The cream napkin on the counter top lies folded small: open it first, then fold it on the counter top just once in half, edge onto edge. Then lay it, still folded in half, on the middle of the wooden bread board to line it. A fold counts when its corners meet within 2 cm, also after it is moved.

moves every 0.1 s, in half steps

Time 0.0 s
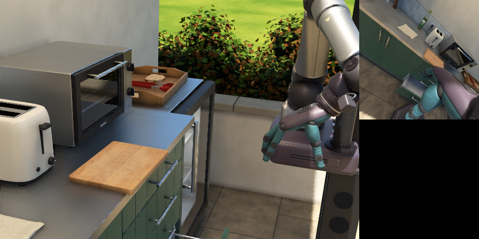C521 R569607480500600500405500531096t515488623i521606624m504606625r487607622l472604602e598528558

R499498502
Rt507504501i500503499m500501500
Rt537527501i501509496m500509499r500504499
R501500502t558557487i503525486m500522495r499513495l497504497
Rt552582467i505531479m500539482r497528485l494509493
Rt512589453i505531475m500536479r495531480l490516486
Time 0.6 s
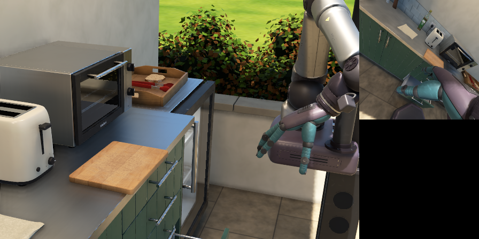C521 R569607480500600500405500531075t573538613i524627613m504629620r486620617l470606601e598528558

Rt487564463i503517483l491516485
Ri501506493m501510491r498511489l493513486
Rr499505495l497506493
Rt492505499i500500499r500503497l498504495
R474508503499496502500i500501499l499502497
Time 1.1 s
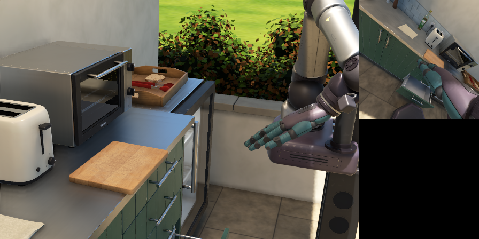C521 R569607480500600500405500531030t560601576i526640601m505653602r482645598l461621588e598528558

R435522502501490504500i500501499
R396536501500486508500t498501499l499502497
R375542501499482510500i500502498
R371544500499480510500t500501499i500503496l500502497
R370544501499480510500l500502497
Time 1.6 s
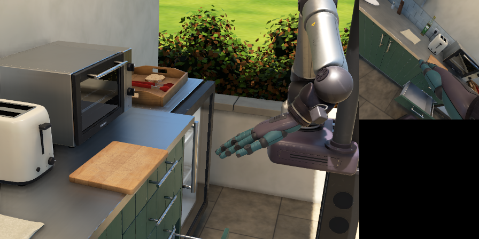C521 R553613479496600500403496523029t555603575i526642600m505653602r483645598l460621588e593529557

R370544501499480510500i500501499
R368546501499482510500i500500499
R370546501499482512500
R371546500499482512500i501501498
R371544500499480512500
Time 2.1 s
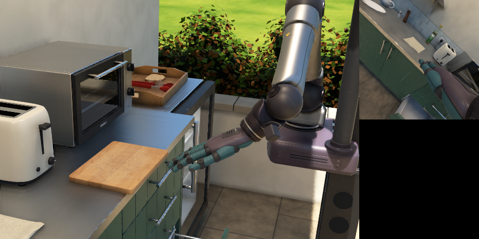C521 R526622479489599499401490510028t555604575i526642599m505653602r483645598l461621588e585533554

R371544500499480510500
R368544501501480511500i500501499
R370546501500480513500
R369546499499480512500
R371546500499480512500
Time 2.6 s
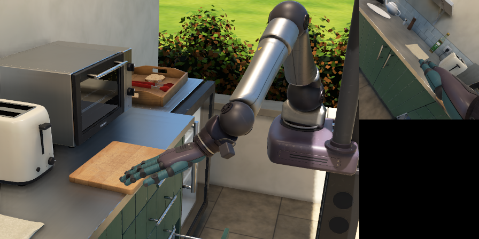C521 R500631479482598498402482496029t555604575i527644597m505653602r483645598l461621588e574541549

R371544500499482512500
R371544500499482512500
R373544498499482510500e424570490
R375546499499480510500e423576494
R379546500500484508500e421582498
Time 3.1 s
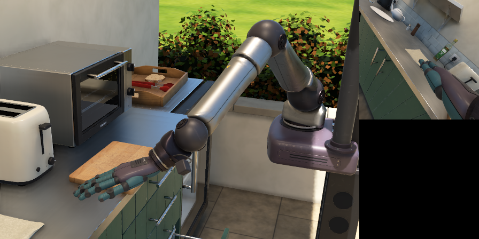C521 R471642478476597495405475481030t555604575i527644597m505653602r483645598l461621588e559553547

R386548498e423592498
R391546495e425602501
R395548494e426614505
R397548495
R399548495
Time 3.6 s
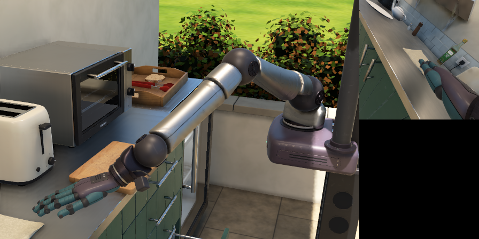C521 R448652477474596494406474477030t555604575i527644597m505653602r483645598l461621588e544574547

R418538501
R451524502
hold
hold
R501498502498500501500
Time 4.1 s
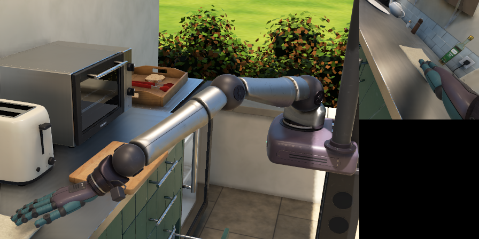C521 R437657477474596494406473477030t555604575i527644597m505653602r483645598l461621588e538589548

hold
R503498503
hold
hold
hold
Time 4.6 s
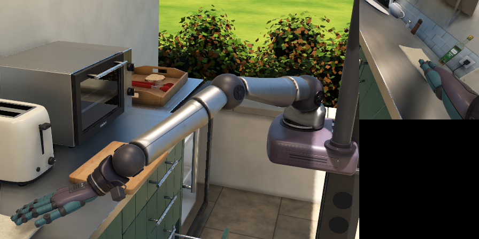C521 R437657477473596493406473478030t555604575i527644597m505653602r483645598l461621588e538589548

hold
hold
R506496502
R505494504
hold
R505494504
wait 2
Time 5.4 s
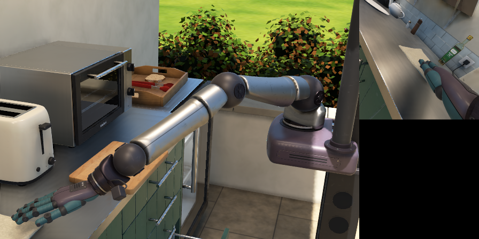C521 R438657477473596493406473478030t555604575i527644597m505653602r483645598l461621588e538588548

hold
R503512503499500502500
R503526503499500504500
R505540504
R505542504498500506500
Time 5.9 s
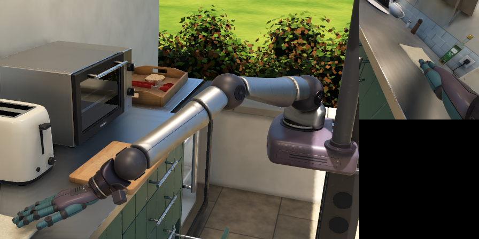C521 R438660478472596493407471478030t555604575i527644597m505653602r483645598l461621588e539589547

R505538504
R504530501
R504518501
hold
hold
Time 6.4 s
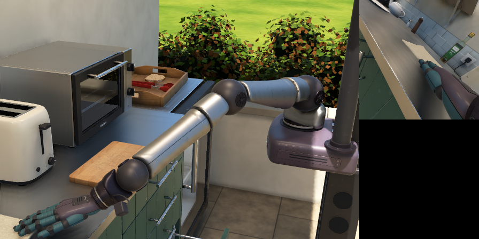C521 R438666478470595492407469478030t555604575i527644596m505655600r483645597l461621588e539592546

hold
Rm499498502
hold
R507500519501492498500m499497503
R513500550501480496500i500499501
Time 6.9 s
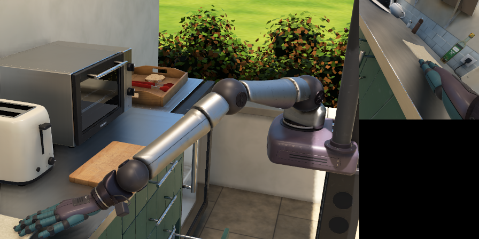C521 R438666478470595492408469477030t555604575i527644596m504655600r482646597l461621588e539592546

R520498581502468494500m500497504r500499501
R524498603502460492500
R525498607502458492500r499498501
R524500609505456491500m500496504
R522502602504456493500m499496505
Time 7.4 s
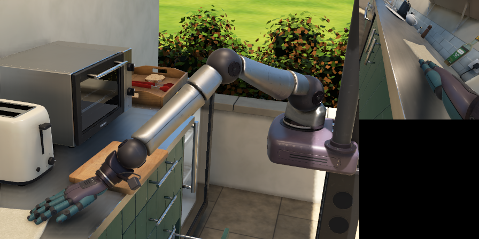C521 R441665497476596487417473451031t555604575i527644596m505656599r482645596l461621588e536574559

R518502593504458493500m499495506
R513500583502462494500i499498503m499494507r500498503e420558729
R509498582504462493500m500492508e436594725
R504496587504460493500m500491509r500497505e456622706
R500494592507456492500i500497504m500491509e475638678
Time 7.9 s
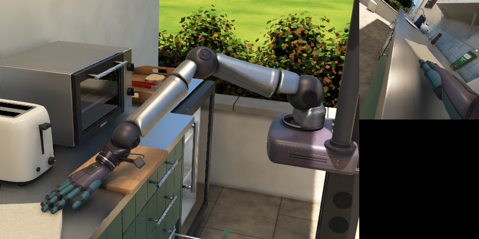C521 R443665513482597483434475430031t555604575i526645596m504655599r482646596l461621588e523581600

R495494594507452492500i500496504m500491510e492640641
R491496595507450492500r499497503
R489498593504448493500i500498502m500492509
R487502588504448493500i500498502m500492509
R486504583504448495500r500499501
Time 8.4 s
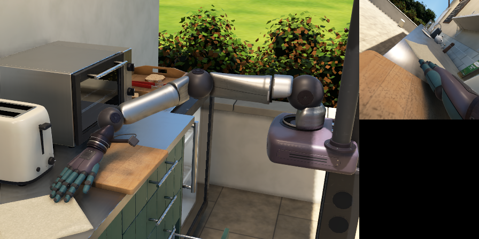C521 R441663530490598481461478411029t555604575i527642598m504654601r482644599l461621588e522605621

R487504567504456495500i500499501
R493506544r500499500
R500506523503486497500r501500500
Ri501500500
Ri500500499m501492509r501501500
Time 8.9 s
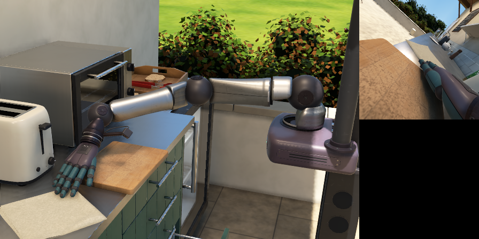C521 R440663537494598479475478406029t555604575i527642598m503654602r482644599l461621588e522610619

Rr500501499
R503502503i500501499
R503482497505504497500m502491509
R504458487507510496500
R505434462512522495500
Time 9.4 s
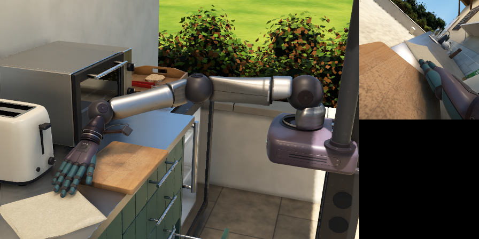C521 R440660536495598481472480406026t555604575i527643597m505647609r482645598l461621588e522608619

R505416439514532494500m500496503
R505406420515542492500m499505495e496400443
R505404414515546492500m499507492e499400425
R505404412515548492500m499507493e506404410
R506408416514546494500
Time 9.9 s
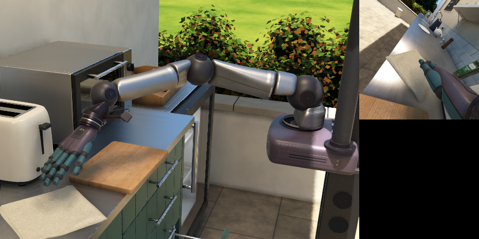C521 R440642520497600493446492416029t555604575i527643597m504652603r482645598l461621587e521589608

R505432441509534497500l499502497
R503460468
hold
hold
hold
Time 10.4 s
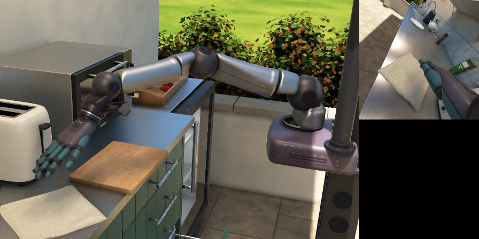C521 R440636515497600496436496423029t555604575i527643597m504653602r482645598l460621588e523581599

hold
R504498501
hold
R504500501
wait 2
Rt503498501i500499502
Rt518482510i499491510m501494506r500491508l500501499
Rt522453529i498477520m501479516r502455523l502481513
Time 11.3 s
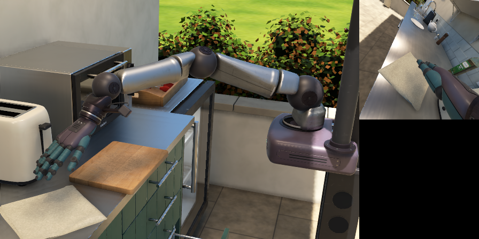C521 R440636514497600496436496423034t565596580i526639603m505650605r482640602l460621588e523581599

Rt502425543i497468523m502468520r505411507l511440513
Rt459409541i498476516m501462516r507407463l517421485
Rt444425523m501472508r506440451l514439460
Rt456456506i500492504l511475460
Rt480479497l505498480
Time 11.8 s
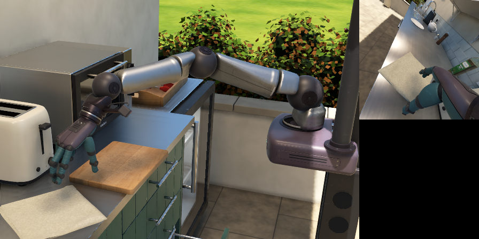C521 R440636514497600496436496423096t524493625i524609623m506607625r490540572l478538563e523581599

Rt494491498r500500494
R503502497502502501500t493512500i500487501m500488500r500501495l501501498
R502510486502508499500t494516501i500487501m500487500
R501516475502514499500t495513501i500488500m500487500l500500499
R501520469501518498500t499506500i500489500m500487500
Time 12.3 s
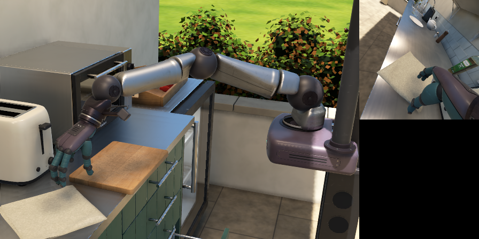C521 R440638513498600498434497425076t515502626i524593625m506594625r490540567l479539560e523581597

R502520465500520500500t500505499i500488500m500488500
R503520468500520500500t500501498i500488500m500488500
R503522468502520499500t500507499i500496500m500495500
R503522470502520499500t500510500i500496500m500495501
R502520473502516499500t500503500m500498500r500500499
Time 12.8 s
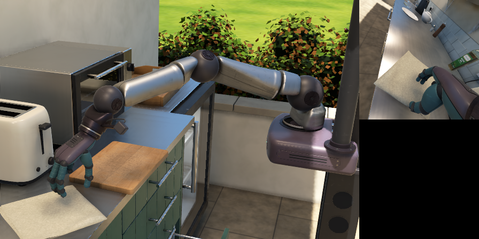C521 R440642506499600499424498435055t515510625i524580626m506580625r490540566l479539560e523581588

R504518480500512500500t500512499i499490499m500492499r500500497l500500498
R501516490t500502500i500498500m500498500r500500499l501500500
R503514497t501514498i499494499m500493499r500500499l500500499
R502512499t500498500i500504500m500503500r500500502l500500501
Rm500503500l500500501
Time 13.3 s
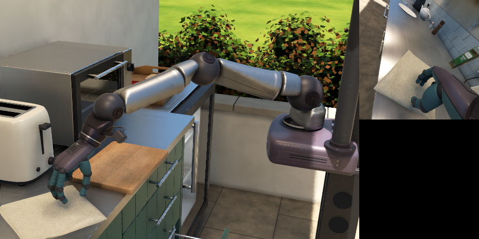C521 R440646503499600499421499439039t516520624i523574625m506575625r490540565l478539559e524583585

Rr500500501
hold
hold
R504512501
R504526501
R504532501
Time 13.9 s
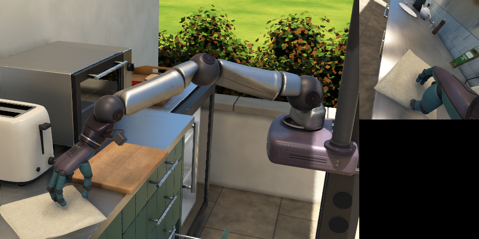C521 R440648503499600499421498439047t515516624i523577625m506578625r490540566l479539560e523584585

R504526501
hold
hold
hold
Rt500506500i500495500m500494500
Rt500512500i500489500m500488500
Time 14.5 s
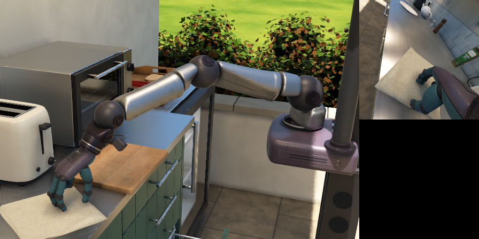C521 R440651503499600499421499439045t515516624i523577625m506577625r490540566l479539560e523585584

Ri500489500
R501502502t500510500i500491500m500495500
Rt500503500m500495500
Rt500503500
Rt500503499m500498499
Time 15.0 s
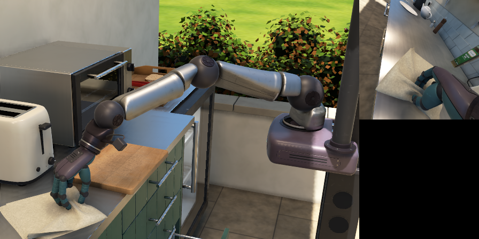C521 R440651503499600499421499439022t515527624i523564625m506565625r490540566l479539560e523585584

Rt501516496i499492498m500493497r500500498l500500498
Rt503526491i498487496m500489495r500500497l501500497
R504502501
Rt501511496m500494498r500500497l501501497
Rt500504499i500496499m499498500r500500497
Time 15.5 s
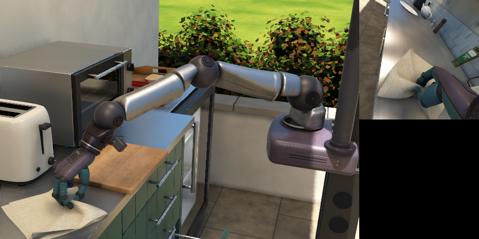C521 R440652503499600499421498439001t516542621i522558623m507558622r490540563l479539557e523585584

Rl500500498
Rt500502500i500496500r500500497l500500498
Rt500500501i500498500m500499500l500500498
Rt500497501i500499500m501500501r500501497l500501498
R504498501t500502500i500497500m500498501l500501498
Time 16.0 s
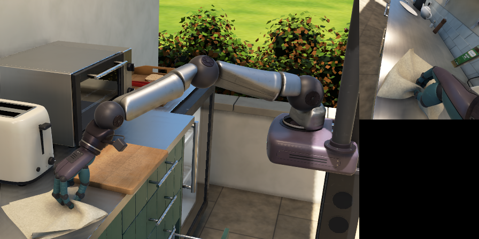C521 R440652503499600499421498439002t516540622i523557624m506558623r490540559l479540553e523585585

R504496501t500503499m500497500
Rt500504499i500497499r500501498l500501498
Rt500505499i500496499m500497499
hold
R501496502r499502499
Rt500506498i499496499m500497499
Rm500496499
